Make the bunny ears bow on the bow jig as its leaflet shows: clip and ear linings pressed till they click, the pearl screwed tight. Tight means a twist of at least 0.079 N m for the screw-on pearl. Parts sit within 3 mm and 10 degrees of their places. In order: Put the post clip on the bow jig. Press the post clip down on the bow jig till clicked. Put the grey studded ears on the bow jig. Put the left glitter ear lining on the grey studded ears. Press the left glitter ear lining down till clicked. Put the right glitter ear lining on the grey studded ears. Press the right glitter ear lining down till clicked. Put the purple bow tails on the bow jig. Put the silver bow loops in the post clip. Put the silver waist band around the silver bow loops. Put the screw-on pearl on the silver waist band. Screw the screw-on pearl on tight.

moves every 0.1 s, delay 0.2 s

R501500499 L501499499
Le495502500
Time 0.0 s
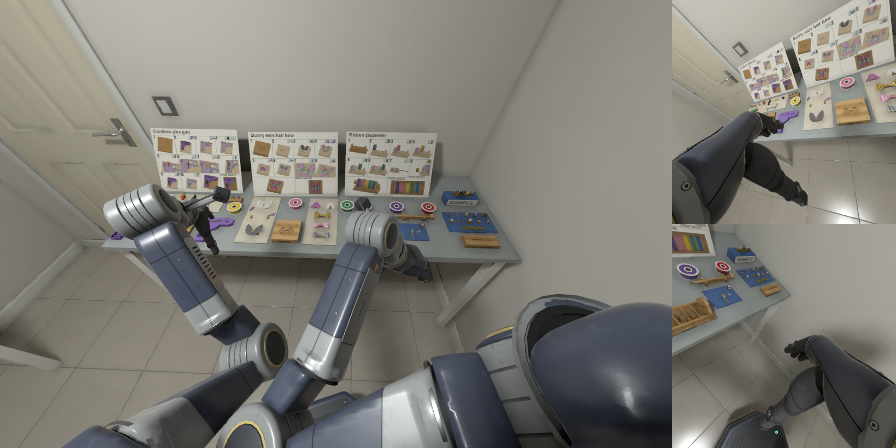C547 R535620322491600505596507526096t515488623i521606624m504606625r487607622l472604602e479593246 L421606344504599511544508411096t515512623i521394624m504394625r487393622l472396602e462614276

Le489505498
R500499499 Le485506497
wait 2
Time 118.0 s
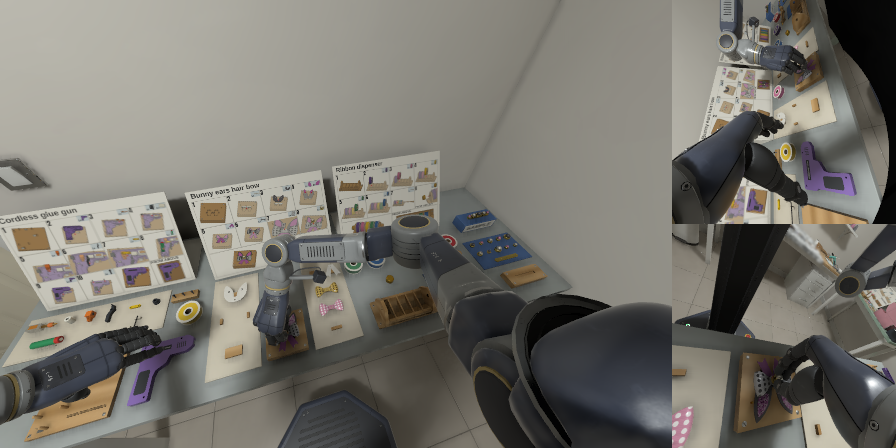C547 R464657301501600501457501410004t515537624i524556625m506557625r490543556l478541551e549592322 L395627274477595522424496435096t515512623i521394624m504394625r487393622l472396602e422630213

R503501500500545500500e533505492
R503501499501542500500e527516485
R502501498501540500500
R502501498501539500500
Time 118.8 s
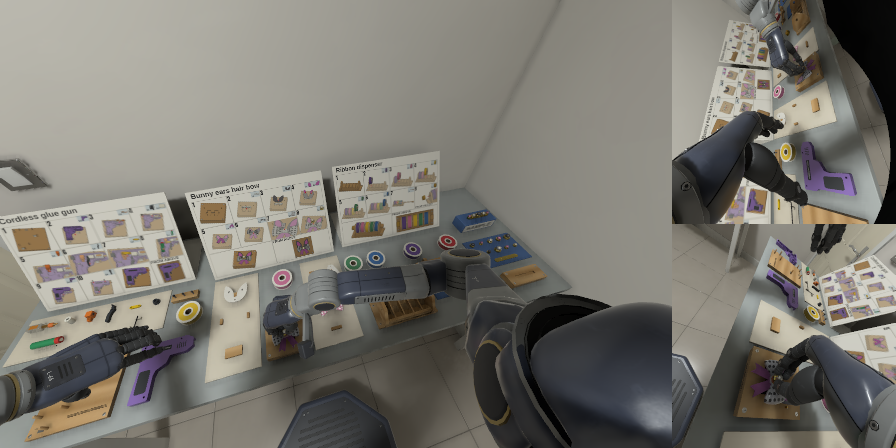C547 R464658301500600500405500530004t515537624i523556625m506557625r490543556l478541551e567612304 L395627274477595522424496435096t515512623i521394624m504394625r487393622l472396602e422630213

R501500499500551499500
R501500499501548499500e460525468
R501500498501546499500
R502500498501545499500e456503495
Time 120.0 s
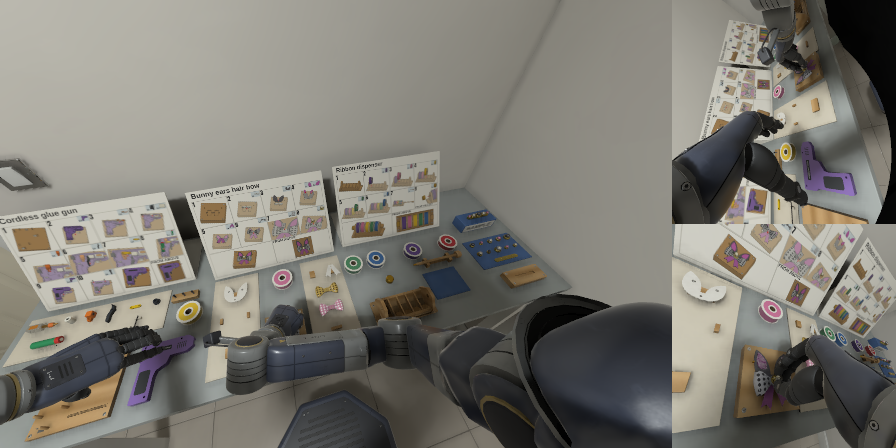C547 R465658301500600501526499597004t515537624i523556625m506557625r490543556l478541551e532627285 L395627275477595522424496435096t515512623i521394624m504394625r487393622l472396602e422630213

R501500499500509500500t501511496i499495498m500493497e492511464
R502500499500508500500e492507472
R502500499500505500500t501506498i499498499m500496498r500499502l501500501
Rt500499500i500503500m500501499r500498506l501499503
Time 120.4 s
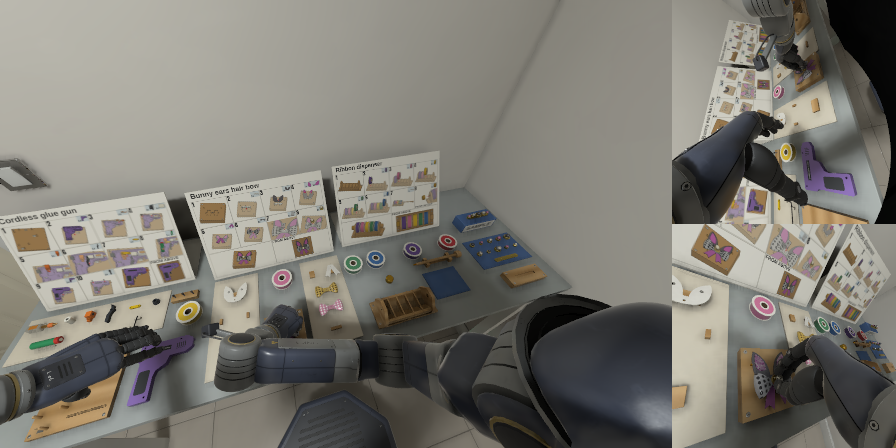C547 R464658301500600500538500592004t515538624i524556625m507558626r490543556l478541551e528630274 L395627275477595522424496435096t515512623i521394624m504394625r487393622l472396602e422630213

Rt500494501i500506501m500504500r500499506l501498505
Rt500494501i500506501m500505500r500499504
Rt500494500i500505500r500500502
Rt500498500i500502500r500500502l500500502
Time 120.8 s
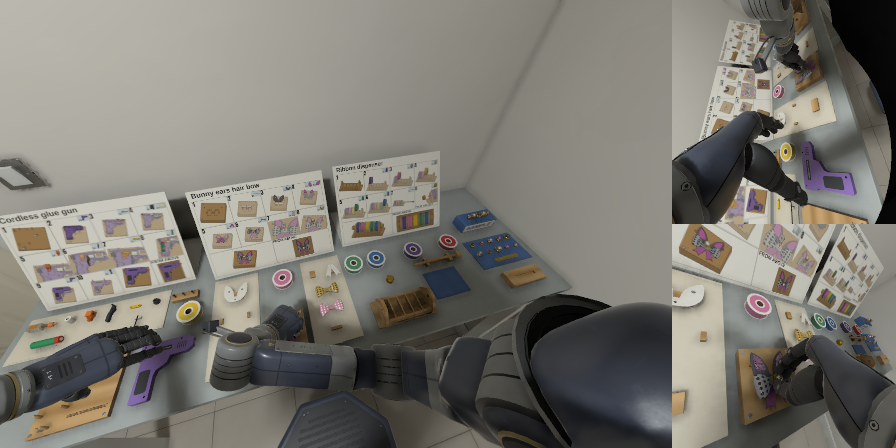C547 R465658301500600500540500592010t515534624i524560625m507560625r490541561l479540555e528631273 L395627275477595522424496435096t515512623i521394624m504394625r487393622l472396602e422630213

Rr500500502
R500500500500496500500i500499500r500500502l500500502
R500500500500481500500r500500502l500500502
R501500500500466500500
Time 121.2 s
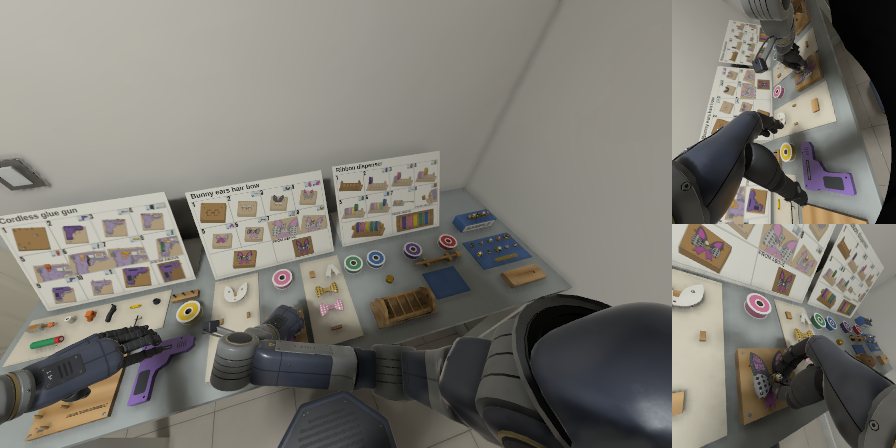C547 R464658301500600500537500593017t515531624i523563625m507563625r490541564l478539558e529631273 L395627275477595522424496435096t515512623i521394624m504394625r487393622l472396602e422630213

R502500500500455500500r500499501
R502499499500449500500r500499501
R501499499500449501500
R501499499500451501500
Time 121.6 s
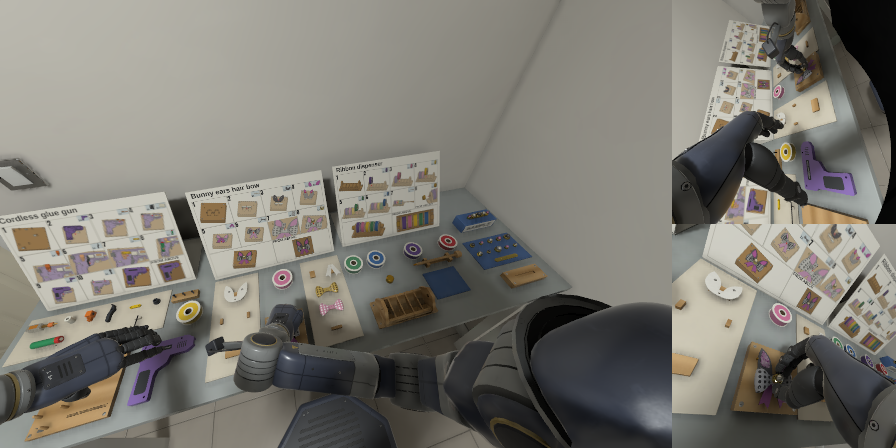C547 R464658301501600499475501597016t515531624i523562625m507563625r490540566l478539559e543634264 L395627275477595522424496435096t515512623i521394624m504394625r487393622l472396602e422630213

R501500500501453501500
R500500500500453501500
R501500500500452501500
R501499500500451501500
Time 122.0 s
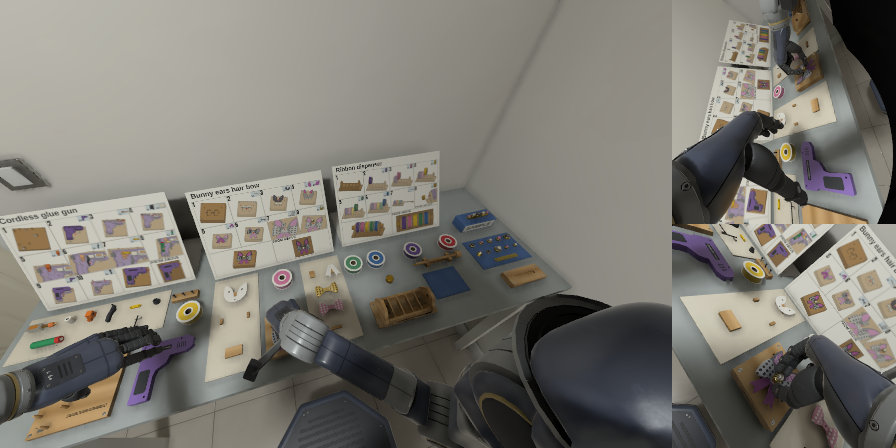C547 R464658301501600500423501563016t515531624i523562625m507563625r490540566l478539559e550635254 L395627275477595522424496435096t515512623i521394624m504394625r487393622l472396602e422630213

R501500500500449501500
R501499500499447500500
R501499500499446500500
R501499499499446500500
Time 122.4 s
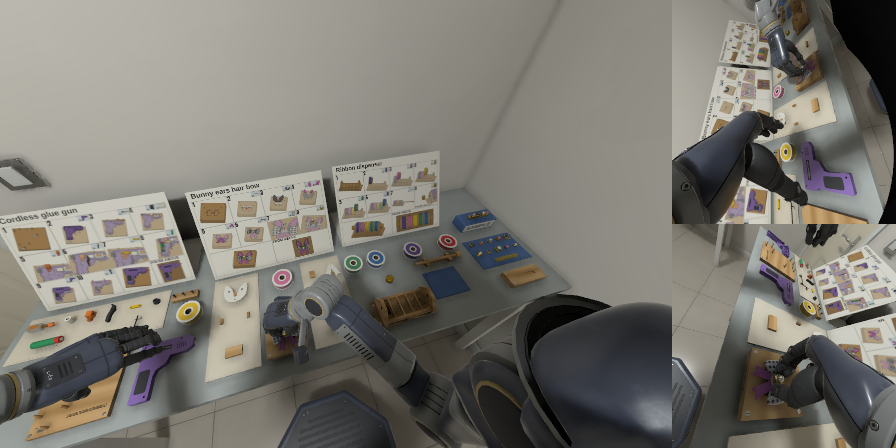C547 R464658301501600501401501483016t515531624i523562625m507563625r490540566l478539559e545634265 L395627275477595522424496435096t515512623i521394624m504394625r487393622l472396602e422630213

R501499499499447500500
R501499499499447500500
R501499499500446499500
R501499499500446499500
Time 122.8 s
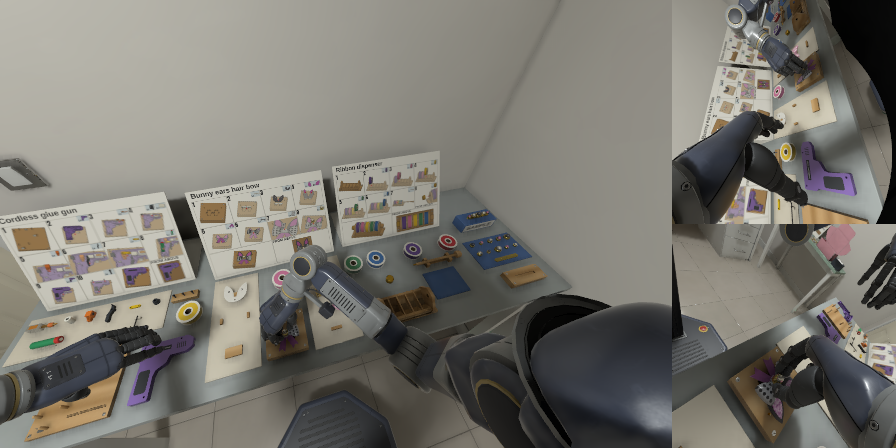C547 R464658301500600501444500417016t515531624i523562625m507563625r490540566l478539559e537628286 L395627275477595522424496435096t515512623i521394624m504394625r487393622l472396602e422630213

R501499499499447500500e470469534
R500499499499447500500e473462537
R501499500500447500500e473456536
R502500500500447500500e472453529
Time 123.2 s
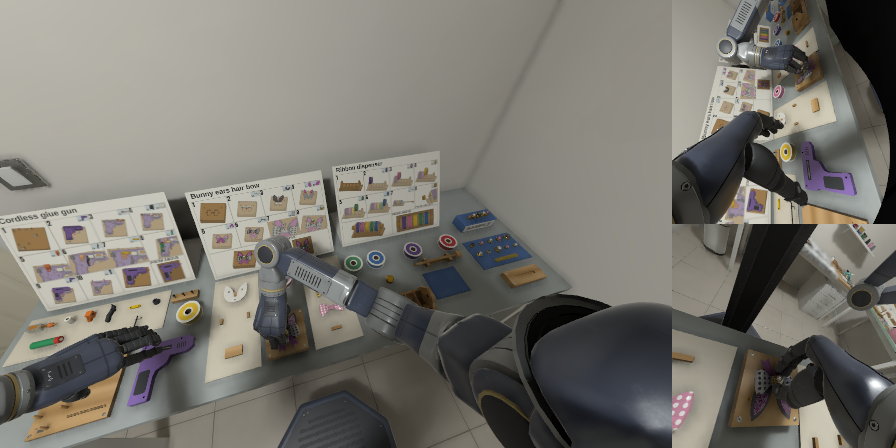C547 R464658301500600500512500401016t515531624i523562625m507563625r490540566l478539559e525614302 L395627274477595522424496435096t515512623i521394624m504394625r487393622l472396602e422630213

R501500500500453500500e473457520
R501500500500462500500e477465513
R502499499499473500500e484474508
R502499499499484500500
